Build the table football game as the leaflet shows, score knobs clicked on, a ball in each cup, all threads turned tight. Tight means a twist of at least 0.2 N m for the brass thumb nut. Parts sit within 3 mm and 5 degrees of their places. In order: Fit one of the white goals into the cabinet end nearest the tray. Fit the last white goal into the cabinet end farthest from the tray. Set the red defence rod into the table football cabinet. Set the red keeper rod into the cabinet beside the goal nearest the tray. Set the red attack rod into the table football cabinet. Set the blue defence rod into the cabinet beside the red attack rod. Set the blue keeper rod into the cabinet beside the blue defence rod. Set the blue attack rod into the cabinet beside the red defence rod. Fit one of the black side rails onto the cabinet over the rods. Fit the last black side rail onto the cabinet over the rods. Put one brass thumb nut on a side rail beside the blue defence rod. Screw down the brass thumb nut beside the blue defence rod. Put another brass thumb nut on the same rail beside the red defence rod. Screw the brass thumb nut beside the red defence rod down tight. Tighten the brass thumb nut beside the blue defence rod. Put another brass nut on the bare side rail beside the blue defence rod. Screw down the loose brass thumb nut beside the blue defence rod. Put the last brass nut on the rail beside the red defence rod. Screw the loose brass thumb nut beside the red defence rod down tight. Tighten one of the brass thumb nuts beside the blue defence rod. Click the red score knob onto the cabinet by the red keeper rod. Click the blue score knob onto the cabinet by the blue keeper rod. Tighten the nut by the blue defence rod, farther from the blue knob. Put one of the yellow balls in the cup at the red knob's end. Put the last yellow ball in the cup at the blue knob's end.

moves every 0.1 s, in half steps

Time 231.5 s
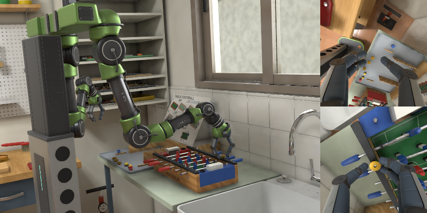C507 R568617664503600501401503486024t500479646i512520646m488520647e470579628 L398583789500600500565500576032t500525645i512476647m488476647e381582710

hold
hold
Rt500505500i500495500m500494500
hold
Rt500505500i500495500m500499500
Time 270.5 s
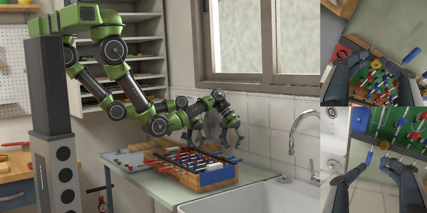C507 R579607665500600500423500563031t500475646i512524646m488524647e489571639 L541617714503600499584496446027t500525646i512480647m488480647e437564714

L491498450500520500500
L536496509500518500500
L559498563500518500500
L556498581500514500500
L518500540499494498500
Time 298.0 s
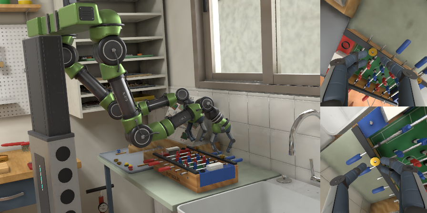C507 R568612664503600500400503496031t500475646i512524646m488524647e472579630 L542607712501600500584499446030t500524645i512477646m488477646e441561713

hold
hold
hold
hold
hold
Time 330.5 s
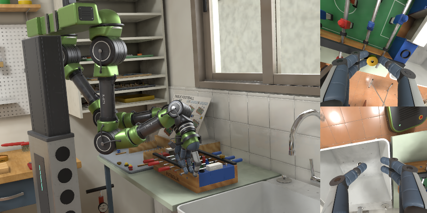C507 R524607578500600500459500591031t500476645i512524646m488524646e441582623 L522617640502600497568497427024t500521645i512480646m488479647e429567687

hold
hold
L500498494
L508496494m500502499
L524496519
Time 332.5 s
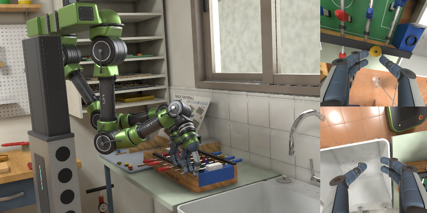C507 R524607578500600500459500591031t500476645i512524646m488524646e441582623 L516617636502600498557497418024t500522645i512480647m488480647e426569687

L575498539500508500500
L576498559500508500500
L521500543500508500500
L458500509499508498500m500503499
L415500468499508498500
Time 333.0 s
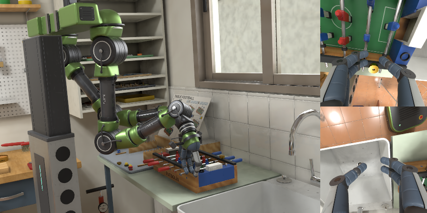C507 R525607579500600500459500591031t500476645i512524646m488524646e441582623 L524617644501600498552497414024t500521645i512480647m488480647e432565689

L418496444499508498500
L472498458501508502500
L538498492501508502500
L580498532500508500500
L581498552500508500500
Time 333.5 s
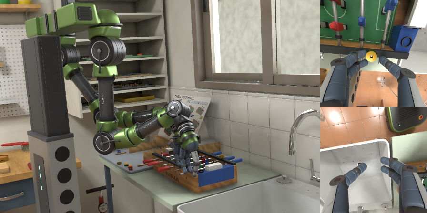C507 R524607578501600500459500591031t500476645i512524646m488524646e441582623 L521617638501600498547497412026t500521645i512477647m488479647e432564687

L524498540499508498500
L458498512499508498500
L411500476500508500500
L413496453
L466500469501492502500
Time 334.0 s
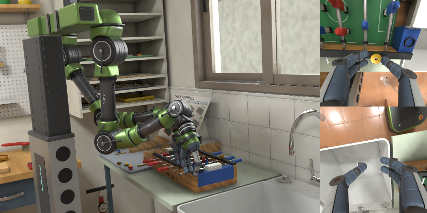C507 R524607578500600500459500591031t500476645i512524646m488524646e441582623 L517617639501600497542497409026t500524646i512480647m488480646e428568688

L527500498500474500500
L550500515500456500500
L534500513500444500500
L511500507499440498500
L498498501499442498500
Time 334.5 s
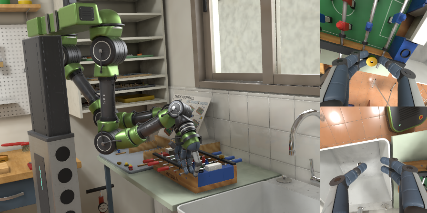C507 R525607578500600500459500591031t500476645i512524646m488524646e441582623 L522617640501600498567498426024t500521645i512480647m488479647e429567687

L496498498500458497500
hold
Lm500503500
hold
R498498501 L498498501
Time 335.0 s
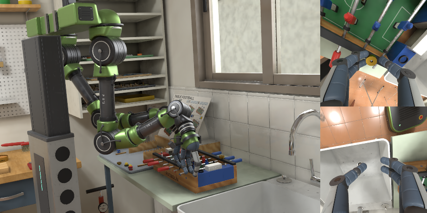C507 R524607578500600500459500591031t500476645i512524646m488524646e441582623 L521617640503600498580497439025t500521645i512480647m488478647e427568686

L498498501m500504499
L502496496
L507496496
L518496524m500505499
L521498553
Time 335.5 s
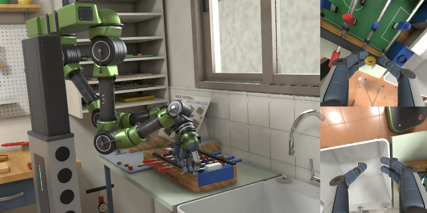C507 R524607578500600500459500591031t500476645i512524646m488524646e441582623 L522617640502600498579497439026t500521645i512480647m488476648e428567686

L493500538500506500500m500509498
L454500495498514501500m500508498
L432500445500518500500m500500499
L444496425500520500500m500497500
L486500449500520500500m500496501
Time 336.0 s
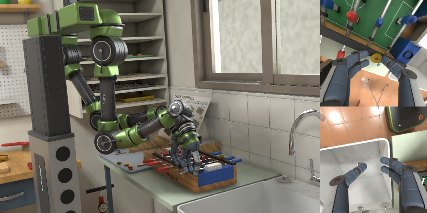C507 R525607579500600500459500591031t500476645i512524646m488524646e441582623 L517617638502600498574497433025t500524646i512480647m488482646e424570687

L537498500500522500500
L567498551500520500500
L568498571498518501500
L523500536497502500500i500505499
L478500493499484498500m500504499
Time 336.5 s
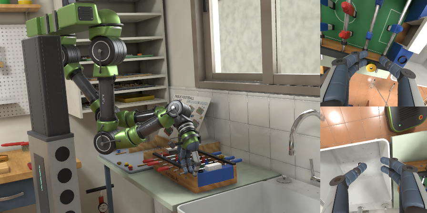C507 R524607579500600500459500591031t500476645i512524646m488524646e441582623 L525617643502600497565497424025t500521645i512480647m488478647e432565688

L457502471500468500500
L468498478502462499500
L487498490500470500500
hold
L500500503500494500500
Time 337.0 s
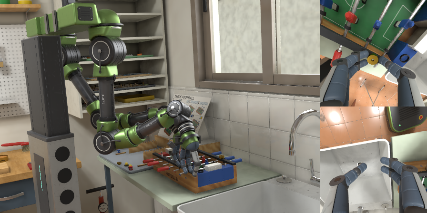C507 R524607578500600500459500591031t500476645i512524646m488524646e441582623 L520617639502600498579497439024t500521645i512480647m488480647e426568687

hold
hold
L497498500
Lt500497500i500504500
L497498500t500496500i500505500
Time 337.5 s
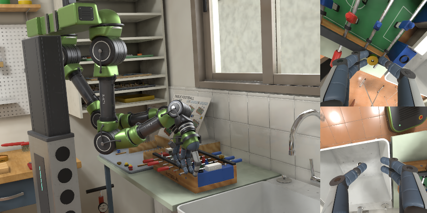C507 R524607578500600500459500591031t500476645i512524646m488524646e441582623 L520617640502600498580497440023t500520645i512481647m488480647e426568687

L496498501t500496500i500505500
Lt500498500i500501500
Lt500491496i500506497m500508497
Lt500482491i500514494m500516494
Lt500475487i500519492m500521492
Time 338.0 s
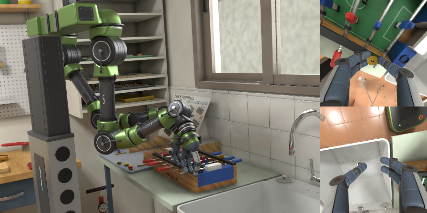C507 R524607578500600500459500591031t500476645i512524646m488524646e441582623 L520617640502600498580497440015t500516644i512486645m488482646e426568687

Lt500474486i500519491m500521491
L496496501500502500500t500473485i500520491m500522491
L496496501500516500500
L496496501499530498500
L496496501499542498500
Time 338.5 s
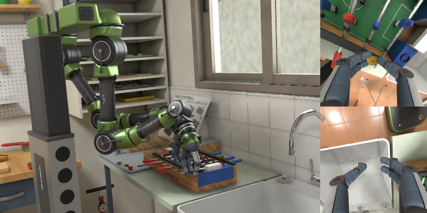C507 R524607578500600500459500591031t500476645i512524646m488524646e441582623 L520617640502600498575497434013t500515644i512487645m488483645e427568687

L496496501499546498500
L496496501500548500500
L496496501500548500500
L496496501500548500500
L496496501500548500500
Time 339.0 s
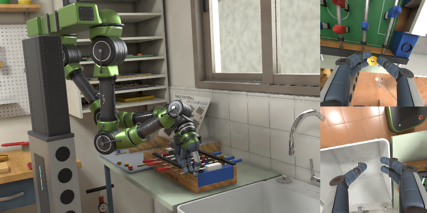C507 R524607578500600500459500591031t500476645i512524646m488524646e441582623 L520617639501600498548497413013t500515644i512487645m488483645e430566688

L496496501499548498500
L494496502499548498500
L494496502500548500500
L494496502500548500500
L494496502498548501500
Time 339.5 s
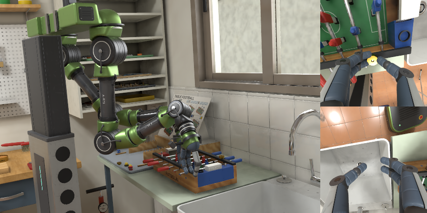C507 R524607578500600500459500591031t500476645i512524646m488524646e441582623 L520617639501600498515498401013t500515644i512487645m488483645e435563687

L494496502498548501500
L494496502500548500500t500474486i500518492
L494496502500548500500
L495496504500548500500
L495496504498548501500
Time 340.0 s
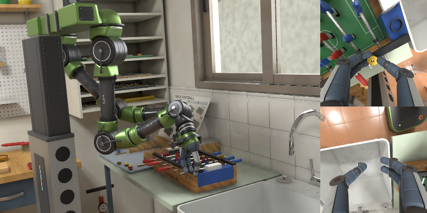C507 R524607578500600500459500591031t500476645i512524646m488524646e441582623 L520617639500600497480497402013t500515644i512487645m488483645e442557686

L495496504500548500500
L494496505500546500500
L494496505500546500500
L494496505500548500500
L494496505500548500500
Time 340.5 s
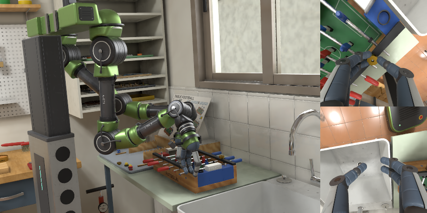C507 R524607578500600500459500591031t500476645i512524646m488524646e441582623 L520617639499600498448497414013t500516644i512487645m488483645e448550684

L494496505500546500500
L497496505498532501500
L497496505
hold
hold
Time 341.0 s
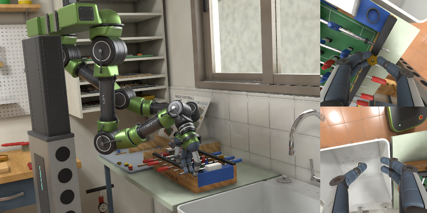C507 R524607578500600500459500591031t500476645i512524646m488524646e441582623 L520617639498600497432497427013t500516644i512487645m488483645e453544682

hold
L496498501
hold
hold
hold
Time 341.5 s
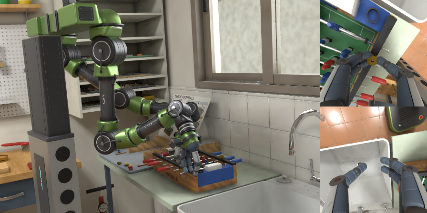C507 R524607579500600500459500591031t500476645i512524646m488524646e441582623 L520617639498600497432497427013t500515644i512487645m488483645e453544681

L496498501500500500500
hold
hold
hold
hold
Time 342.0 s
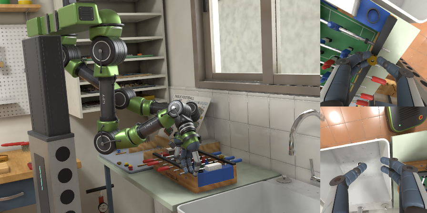C507 R524607578500600500459500591031t500476645i512524646m488524646e441582623 L520617639498600498432497427013t500515644i512487645m488483645e453544681

L496498501500500500500
hold
hold
hold
Lt500483492i500513495m500514495
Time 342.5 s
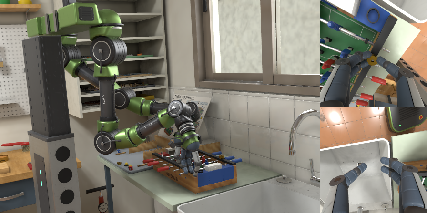C507 R524607578500600500459500591031t500476645i512524646m488524646e441582623 L520617639498600498432497426013t500515644i512487645m488483645e453544681

L495496504500502500500t500496498i500503499m500503499
L497496505500504500500t500501500i500499500m500499500
Lt500502500i500498500m500498500
Lt500502500i500497500m500497500
Lt500502500i500497500m500497500
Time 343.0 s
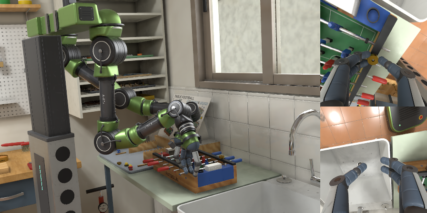C507 R524607578500600500459500591031t500476645i512524646m488524646e441582623 L520617639498600498431497427019t500519644i512484646m488481646e453543681

Lm500499500
hold
hold
hold
hold
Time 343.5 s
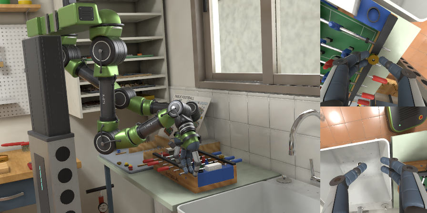C507 R524607578500600500459500591031t500476645i512524646m488524646e441582623 L520617639498600498431497428023t500521644i512482646m488479646e453543681

hold
L496498501500492500500
L496498501500472500500
L498498501500450500500i500499500
L498498501500436500500t500501500i500497500m500499500
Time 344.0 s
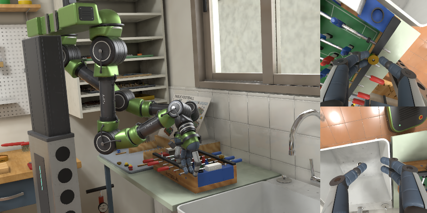C507 R524607578500600500459500591031t500476645i512524646m488524646e441582623 L520617639498600498442497419023t500520644i512482646m488479646e450547683

L497498500499430498500
L496498501499430498500
L497498500499430498500
L498498501500430500500
L497500500500430500500
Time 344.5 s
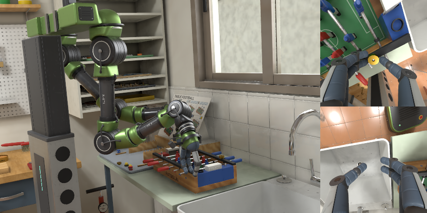C507 R524607578500600500459500591031t500476645i512524646m488524646e441582623 L520617639500600497490497401025t500521644i512479646m488478646e440559687

L497500500500430500500t500501500i500499500
L497498500499430498500t500502501i500499501
L497498500499430498500i500498501m500499501
L497498500499436498500i500499501
L497498500500458500500t500495499i500504499m500503500
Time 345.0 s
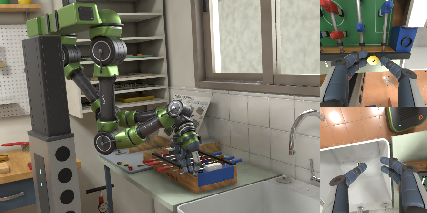C507 R524607578500600500459500591031t500476645i512524646m488524646e441582623 L520617640501600497541497409028t500523645i512478647m488478647e431565688

L497498500t500490497i500508498m500508498
L497498500502494499500t500488496i500510497m500510497
Lt500503501i500498500m500499500
Lt500505502i500495501m500497501
Lt500505502m500496501
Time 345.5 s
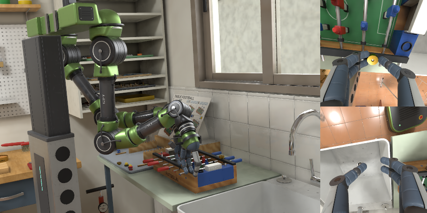C507 R524607578500600500459500591031t500476645i512524646m488524646e441582623 L520617639502600497549497413022t500520645i512481646m488481646e430566688

Lm500498501
Lt500495500i500504500m500504500
Li500504500
Lt500494500m500505500
Lt500499499i500504500m500502500
